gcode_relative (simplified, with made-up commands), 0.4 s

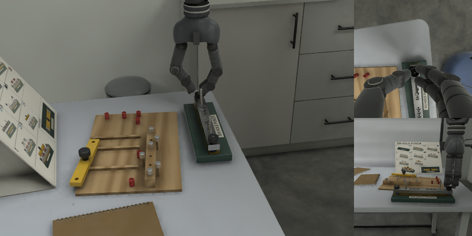R 743 -99 77, 0 0 -100, -98 -20 0, 7, tips 0 -16 177, 15 15 179, -15 14 178. Camera 504 907 553, 25 -84 -48, -96 -26 -3

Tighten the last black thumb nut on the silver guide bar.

G91 G1 X-2.4 Y2.4 Z0.5 A0.0 B0.2 C42.3 S6.6
M100 (index) 0.0 -0.9 -1.0
M100 (middle) 0.0 1.5 0.0
